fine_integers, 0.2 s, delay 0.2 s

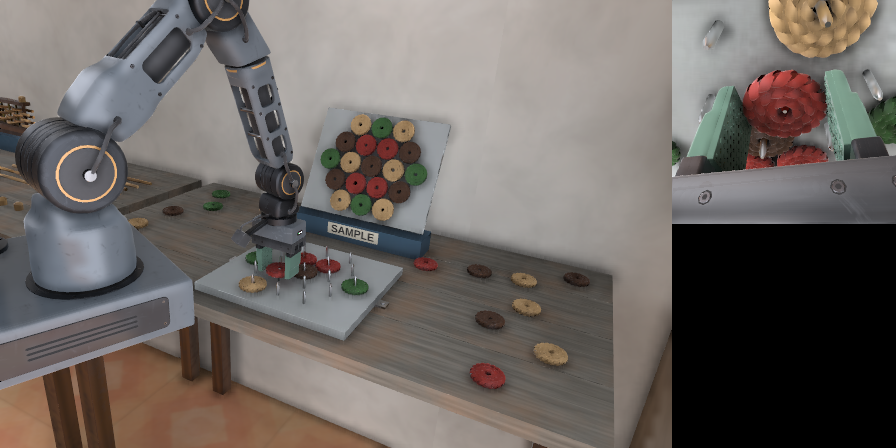R 422 30 52, 0 0 -100, -39 92 0, 54. Base. Camera -100 -742 524, 61 70 -37, 77 -64 6
42176,3014,5187,-6252,30751,-43,5370,0,0,0

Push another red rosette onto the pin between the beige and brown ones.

42166,3030,5854,-6255,30752,-41,6870,-1,0,0
